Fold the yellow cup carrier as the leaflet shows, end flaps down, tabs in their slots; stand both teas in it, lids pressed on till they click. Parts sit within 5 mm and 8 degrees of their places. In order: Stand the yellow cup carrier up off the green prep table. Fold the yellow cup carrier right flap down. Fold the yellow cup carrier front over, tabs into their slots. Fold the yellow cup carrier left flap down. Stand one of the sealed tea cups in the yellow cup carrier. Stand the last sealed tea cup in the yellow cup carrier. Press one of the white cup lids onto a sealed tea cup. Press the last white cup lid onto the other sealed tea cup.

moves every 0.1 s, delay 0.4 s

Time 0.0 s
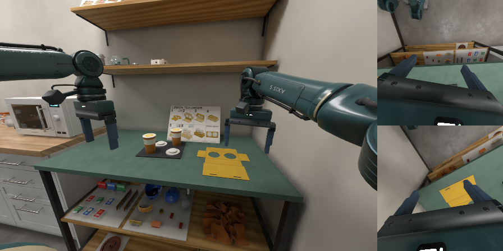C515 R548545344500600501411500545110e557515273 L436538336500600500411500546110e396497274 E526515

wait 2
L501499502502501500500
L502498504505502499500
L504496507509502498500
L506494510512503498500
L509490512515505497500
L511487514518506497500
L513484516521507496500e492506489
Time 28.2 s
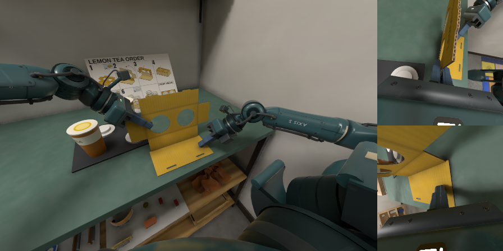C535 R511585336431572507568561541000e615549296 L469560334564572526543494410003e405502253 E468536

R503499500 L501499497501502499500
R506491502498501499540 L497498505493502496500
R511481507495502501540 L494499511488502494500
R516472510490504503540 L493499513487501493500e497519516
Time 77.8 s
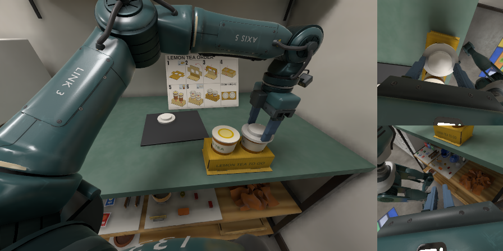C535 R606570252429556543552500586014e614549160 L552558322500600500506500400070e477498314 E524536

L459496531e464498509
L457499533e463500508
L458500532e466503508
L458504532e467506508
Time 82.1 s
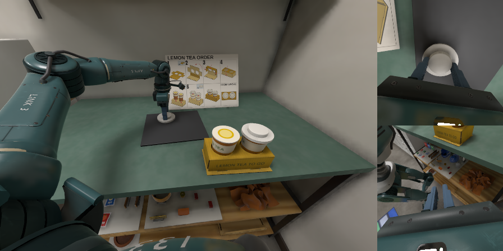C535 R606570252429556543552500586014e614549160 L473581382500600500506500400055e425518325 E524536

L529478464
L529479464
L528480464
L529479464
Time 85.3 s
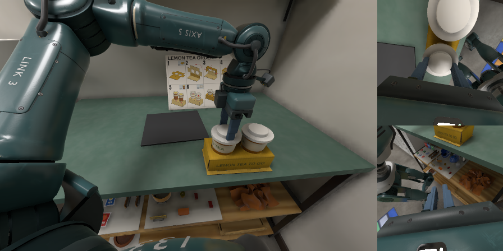C535 R606570252429556543552500586014e614549160 L528557321500600500506500400055e454494318 E524536

R501500501500500500540 L500508500
R500500501500500500540 L501504500
R500500501500500500540 L501501500499500500515
R500500501500500500533
L500501500500500500500
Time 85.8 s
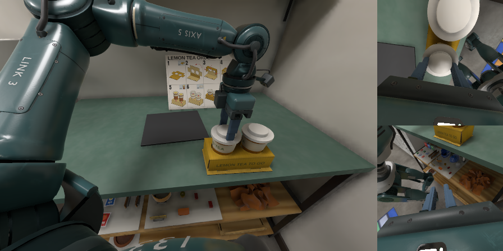C535 R606570252429556543552500586024e614549160 L528557321501600501506501400055e453494318 E524536

hold
L500498500
L500493500
L499485500
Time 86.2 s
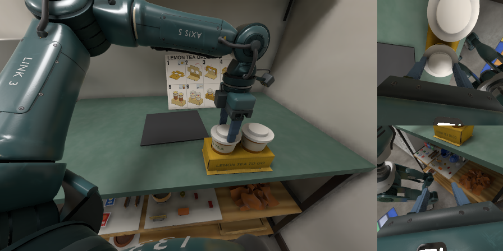C535 R605570252429556543552500586060e614549160 L528558320500600500506500400070e453494317 E524536

L494474499e493489492
L487467499
L474470498
R500500500 L463477498
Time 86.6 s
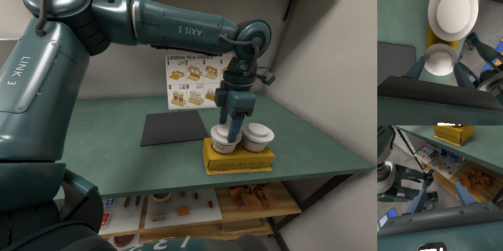C535 R605570252429556543552500586070e614549160 L528556320500600500506500400070e453494317 E524536

L457481497
L458483497
L468488497
L480492498
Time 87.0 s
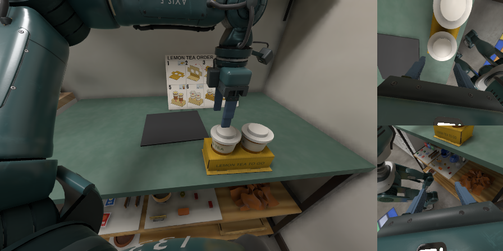C535 R605570252429556543552500586070e614549160 L520543320501600500506500400070e447490314 E524536

L491496500
hold
hold
hold
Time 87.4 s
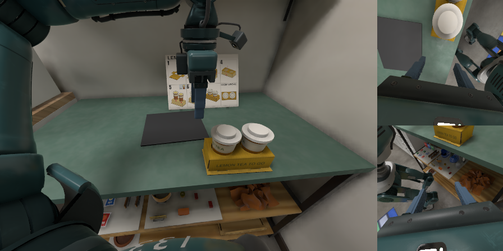C535 R606570252429556543552500586070e614549160 L505537319501600500506500400070e431491312 E524536

hold
hold
hold
hold
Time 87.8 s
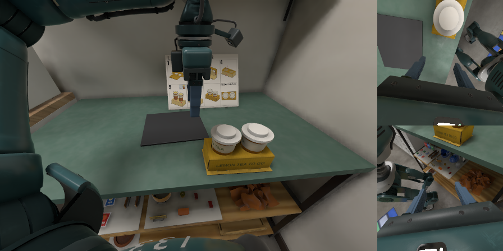C535 R605570252429556543552500586070e614549160 L503536319500600500506500400070e429491311 E524536

hold
hold
hold
hold
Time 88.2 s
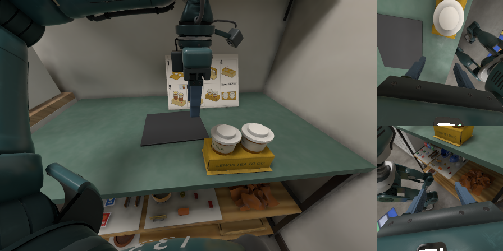C535 R605570252429556543552500586070e614549160 L503536319500600500506500400070e429491311 E524536

hold
hold
hold
hold
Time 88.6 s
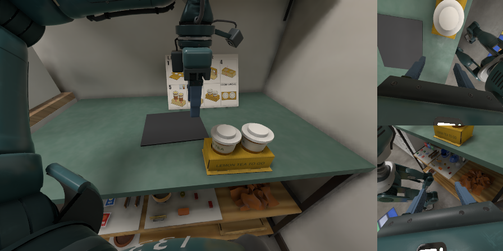C535 R605570252429556543552500586070e614549160 L503536319500600500506500400070e429491311 E524536

done
